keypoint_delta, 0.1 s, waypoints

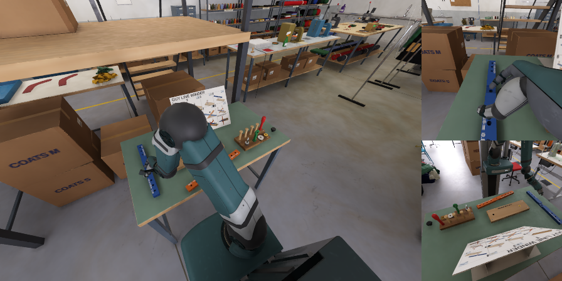R -349 659 400, -63 77 -12, -24 -5 97, 28, tips 15 17 124, 15 76 125, 6 43 74. Base. Head -25 47. Camera 753, 0 73 69, 100 0 0

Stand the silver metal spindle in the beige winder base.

R565496529507512512514510523t500499500i500500500m500500500 B500500500 E501500
